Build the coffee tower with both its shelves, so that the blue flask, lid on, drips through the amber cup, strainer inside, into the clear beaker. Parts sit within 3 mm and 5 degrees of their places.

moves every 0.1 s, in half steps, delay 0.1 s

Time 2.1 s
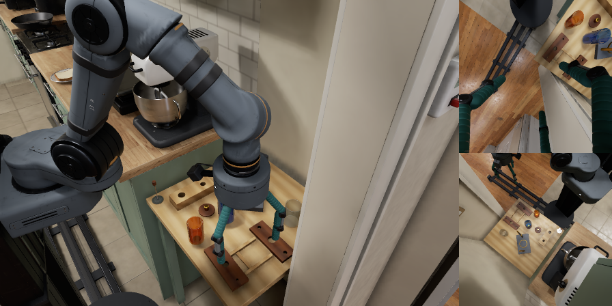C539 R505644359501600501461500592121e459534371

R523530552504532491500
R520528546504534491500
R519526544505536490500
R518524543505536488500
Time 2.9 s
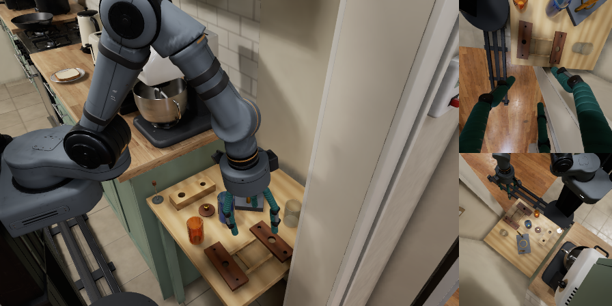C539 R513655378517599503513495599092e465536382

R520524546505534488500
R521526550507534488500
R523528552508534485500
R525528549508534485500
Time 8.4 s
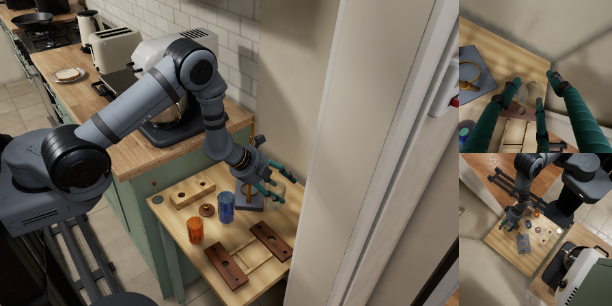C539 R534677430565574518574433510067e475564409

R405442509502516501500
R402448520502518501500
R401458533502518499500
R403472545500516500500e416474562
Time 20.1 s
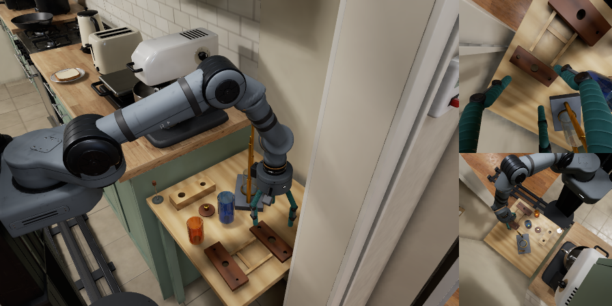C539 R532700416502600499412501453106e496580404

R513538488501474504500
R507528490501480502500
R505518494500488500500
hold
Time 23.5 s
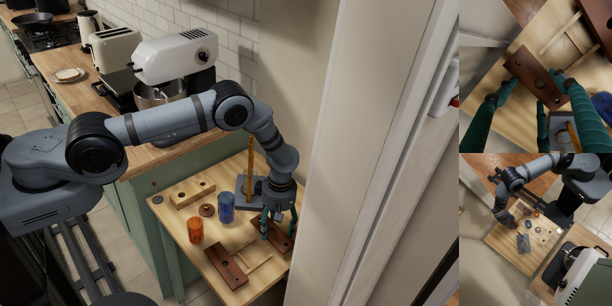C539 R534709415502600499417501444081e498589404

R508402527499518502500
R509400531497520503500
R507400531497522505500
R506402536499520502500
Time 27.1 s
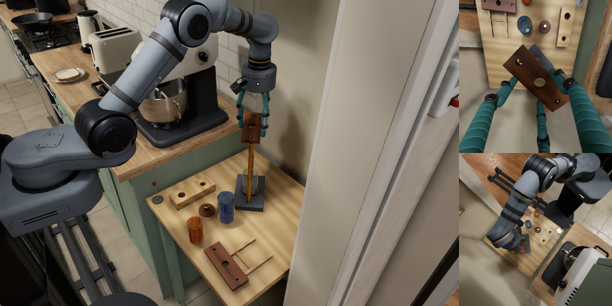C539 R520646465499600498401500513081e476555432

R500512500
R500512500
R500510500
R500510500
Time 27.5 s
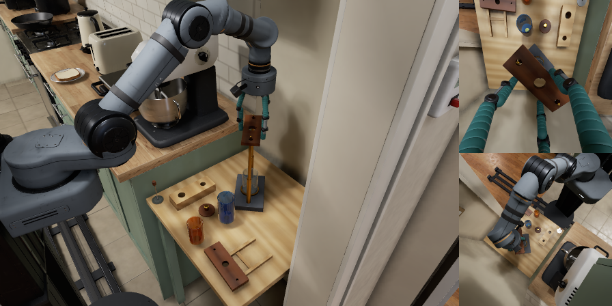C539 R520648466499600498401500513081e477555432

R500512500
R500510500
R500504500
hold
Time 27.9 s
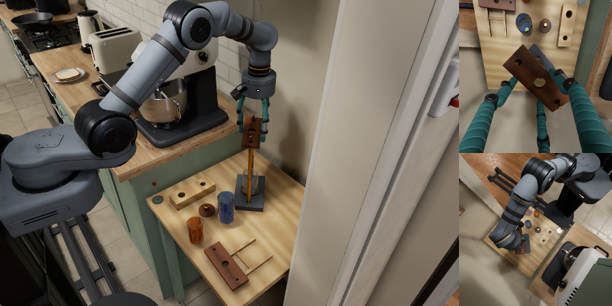C539 R520650465499600498401500513081e477556433

hold
R500518500
R500540500
R500558500
R500564500
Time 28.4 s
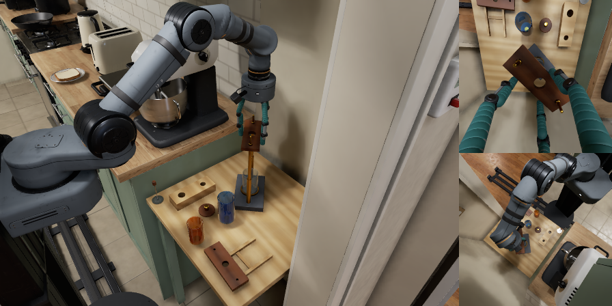C539 R520656465499600498401500513081e479559434

R500568500
R500570500
R500572500
R500570500
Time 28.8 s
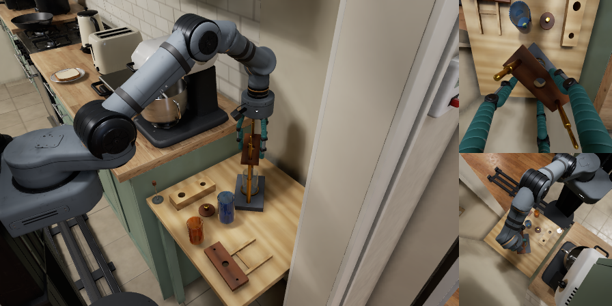C539 R520671466499600498401499513081e482567436

R500562500
R500552500499500498500
R500538500e505530503
R500532500
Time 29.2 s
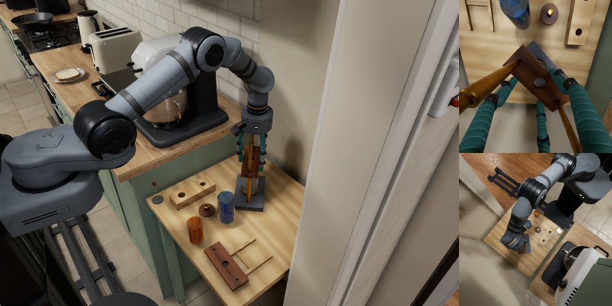C539 R520683465500600499401500513081e484574438

R502516501
hold
hold
R500502500500500500514
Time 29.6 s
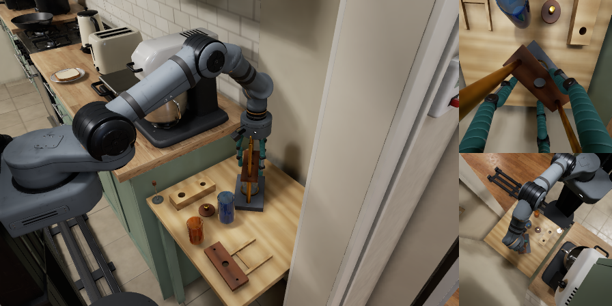C539 R520686465500600498401500513081e484576438

hold
hold
hold
hold
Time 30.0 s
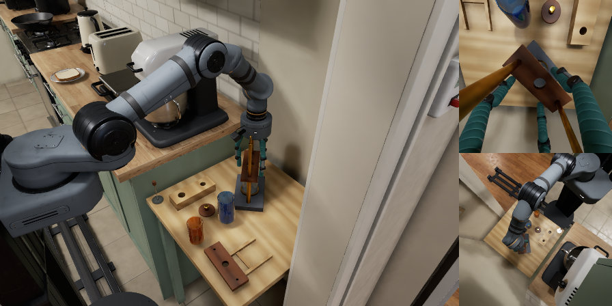C539 R520687465500600498401500513095e484576438

hold
R500488500
R500466500
R500444500
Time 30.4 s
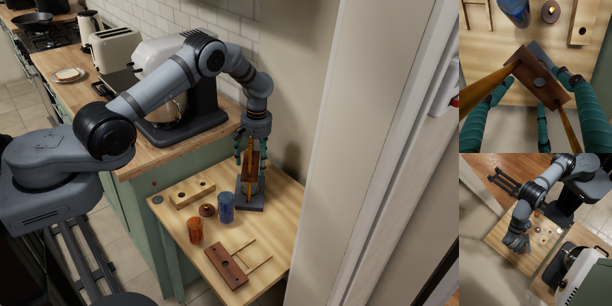C539 R520683466500600498401500513095e484574437

R498434501
R498446501
R498474501
hold
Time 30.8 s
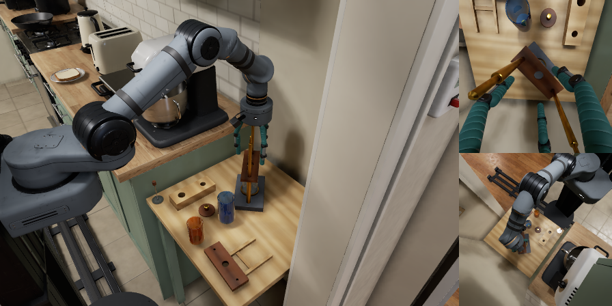C539 R520673466500600498401501513095e481567436

hold
hold
R500500500
R502484501501502496491
R506460500502504487500
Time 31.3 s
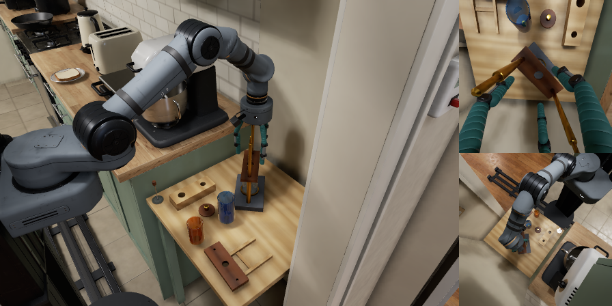C539 R520672466500600498401500513095e481566436

R513440501504508478500
R518434499506512471500
R524438495508514471500
R527446492513516471500
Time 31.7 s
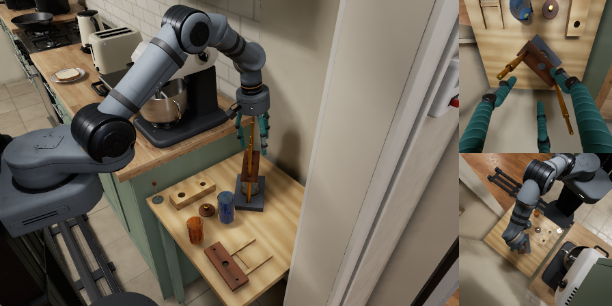C539 R523660466518598501404518520086e473554430

R521452488517516472500
R510456478519518474500
R497462468523520479500
R481470456527520486500
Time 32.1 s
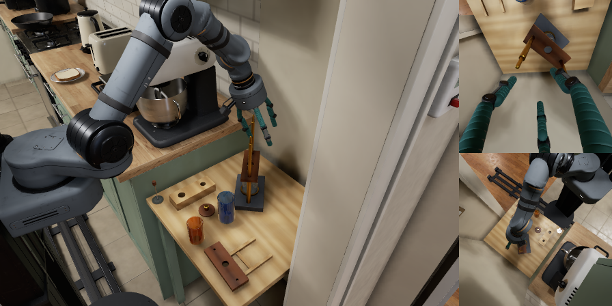C539 R527650462538592510412533535086e464545419

R466482447527520492500
R459494443525518499500
R455504444523518506500
R455512446522518510500
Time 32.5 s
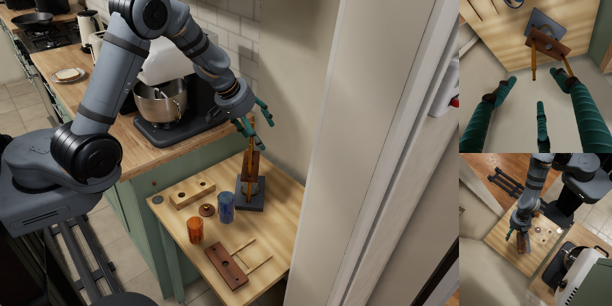C539 R520646453545587520419531551086e457542407

R455522444520518513500
R452530441521520515500
R449534438522522519500
R447540438521524521500
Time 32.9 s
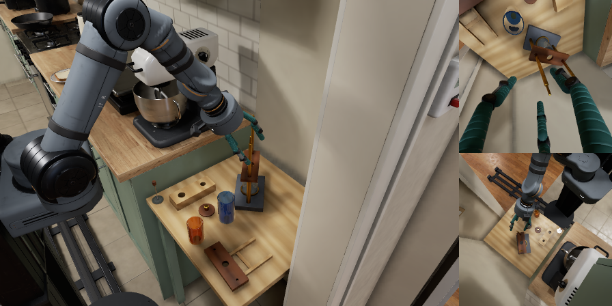C539 R509651439542586529427513567086e448543390

R448544442519524524500
R448544448519524524500
R451544452518524526500
R452544458518522526500
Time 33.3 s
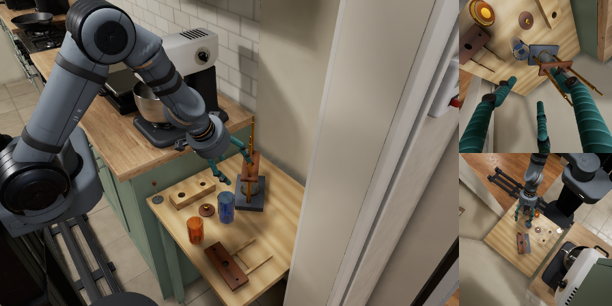C539 R497659427533588535440491580086e447544383

R456542463518522526500
R455542465516522527500
R455542467516522527500
R458540470516522527500
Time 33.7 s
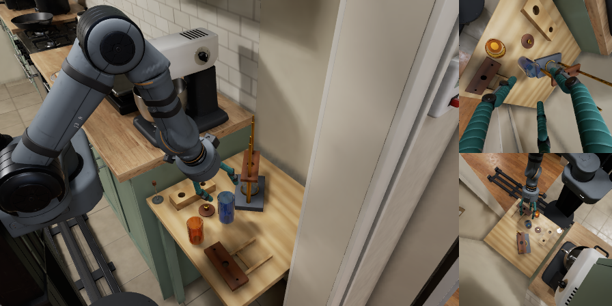C539 R487668419523588542458470586086e454548380

R461540472516522527500
R462542476516522527500
R464542477516522527500
R467542480516522527500
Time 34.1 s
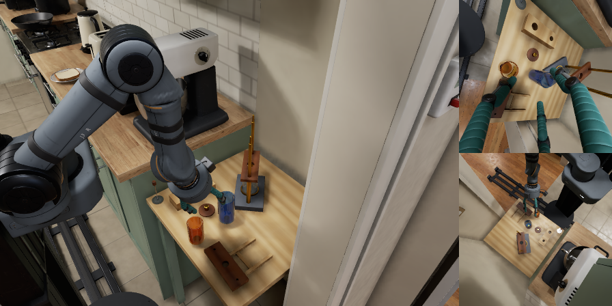C539 R478677414513586550481453586086e463556374

R470540484515520525500
R474538489514516521500
R481532493511514516500
R488526495510512512500
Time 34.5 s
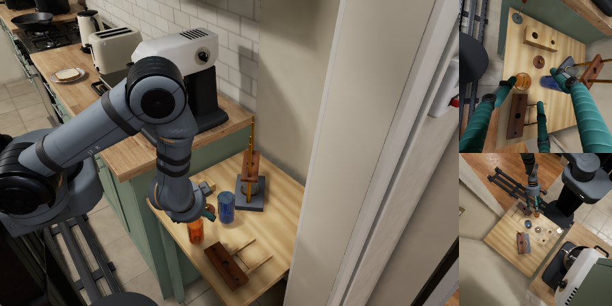C539 R472685411507581558502442581086e471567369

R493518498507508509500
R496510499
hold
hold
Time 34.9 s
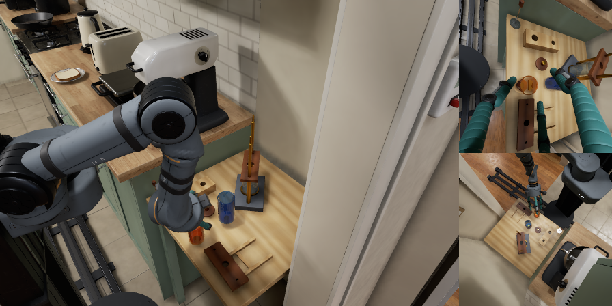C539 R470688411506579561509439579086e473571367

hold
R501520510496502501500
R500540521494502502500
R501546525e502540537
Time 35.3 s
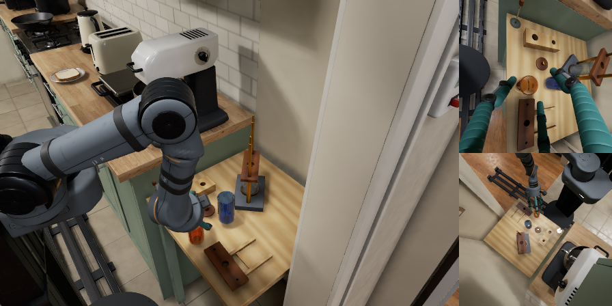C539 R470691412506580559510440580086e474574371

R501540518
R499530511
R500522508
R502514506
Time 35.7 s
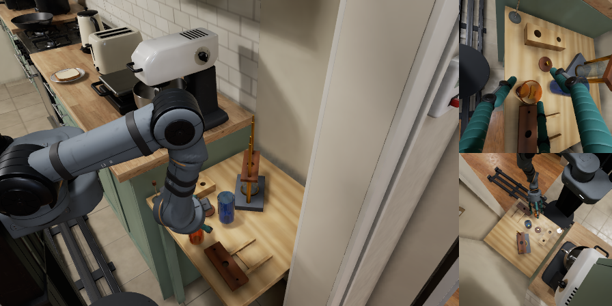C539 R470699416505581559510441580086e475582375

hold
hold
R498498501498500501500
hold
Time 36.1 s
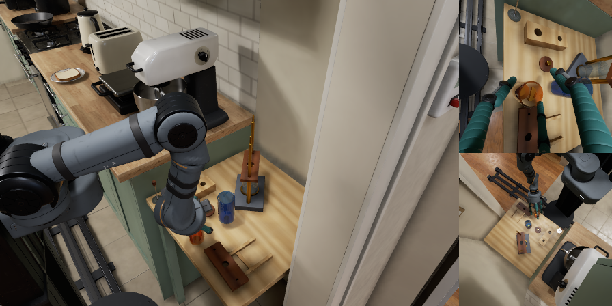C539 R471700416506581558510441580086e475582376

R500500500
R500502500500500500466
R499502498
R499504498
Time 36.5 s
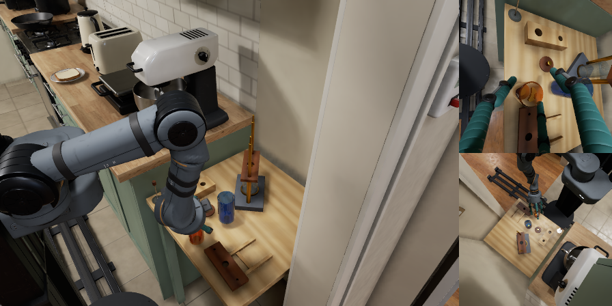C539 R470700416505581558510442581086e475582376

hold
hold
hold
hold
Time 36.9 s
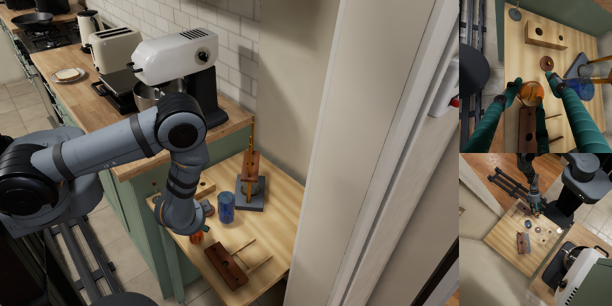C539 R470701416505581558510442581061e475582376

hold
R500498500
R500492500
R500482500
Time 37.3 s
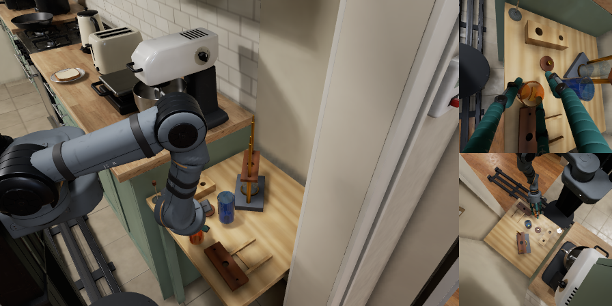C539 R470701416505581558510442581060e475582376

R501464504500506500500
R505448509496512501500
R507438523490516503500
R511436538487522506500
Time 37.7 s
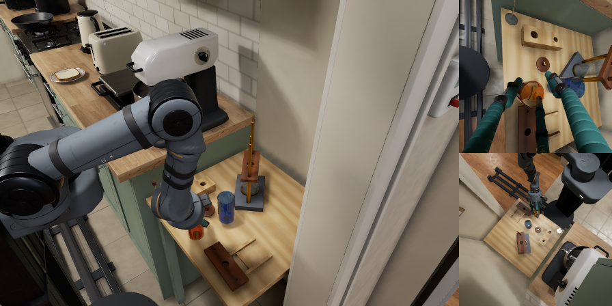C539 R471692417508583555515444581060e471570380

R515442554485528506500e444418574
R518452562485532506500e433432569
R518458563489534505500e437448558
R522460560493536504500
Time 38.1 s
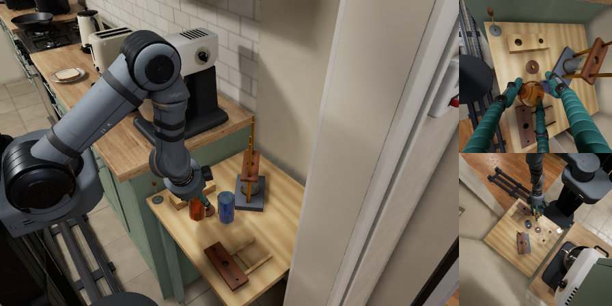C539 R475680429515589543535455582060e458555395

R523464558497536503500
R525468557498536501500
R524470554500536500500
R523470550499536498500
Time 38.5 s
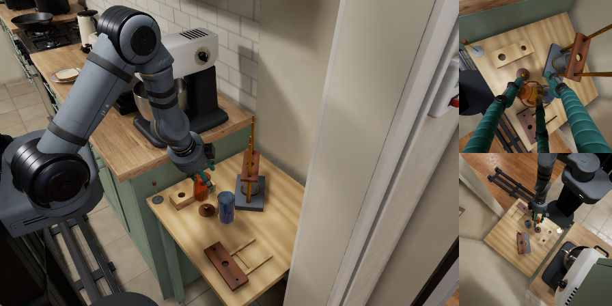C539 R480673441523591535557458570060e450549402

R524472547501534498500
R524476547501534498500
R529478544501536498500
R531480541501536496500
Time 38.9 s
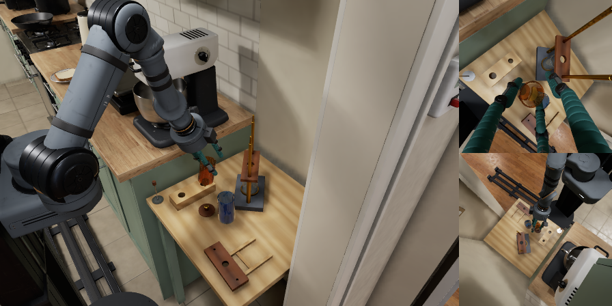C539 R485667451532590529573457553060e449546412

R530480539502538491500
R529482535502538491500
R528484532500538492500
R532484530499538490500
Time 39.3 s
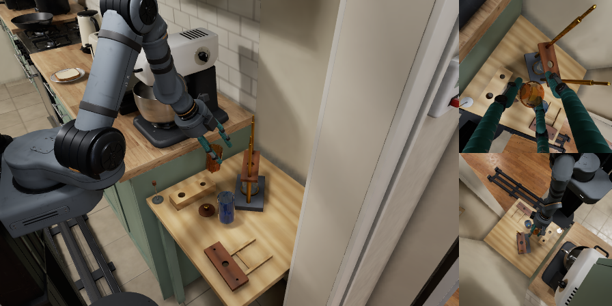C539 R491663459542588520583453530060e450543426

R533486528499536488500
R536486525501536489500
R539490520499536490500
R542494515500534492500
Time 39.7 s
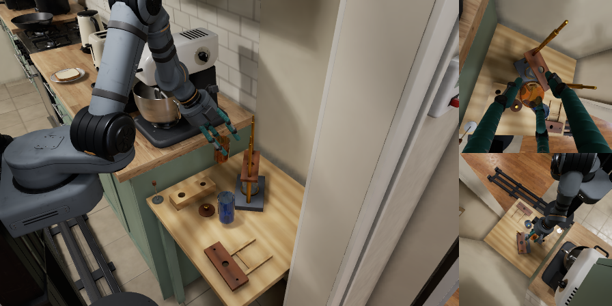C539 R499660466552585507585448507060e450544439

R543498511498528492500
R540500503498522494500
R535502498499516496500
R529502498501510498500
